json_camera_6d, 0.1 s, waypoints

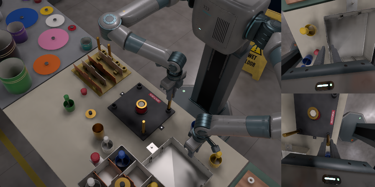R 148 16 1403, 0 57 82, 71 -58 40, 15. L 238 264 1280, -1 57 82, -74 55 -39, 27. Base. Camera 2111, 1 -57 -82
{"right": {"position": [0.148, 0.016, 1.403], "rotation": [-0.705, -0.584, 0.402, 0.709, -0.578, 0.405], "gripper": 0.015}, "left": {"position": [0.238, 0.264, 1.280], "rotation": [0.677, 0.609, -0.414, -0.736, 0.554, -0.388], "gripper": 0.027}, "base": [0.000, 0.000, 0.000]}

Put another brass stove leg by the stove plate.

{"right": {"position": [0.148, 0.016, 1.403], "rotation": [-0.706, -0.582, 0.403, 0.708, -0.578, 0.405], "gripper": 0.008}, "left": {"position": [0.238, 0.265, 1.281], "rotation": [0.675, 0.613, -0.412, -0.738, 0.554, -0.386], "gripper": 0.027}, "base": [0.001, 0.000, 0.001]}
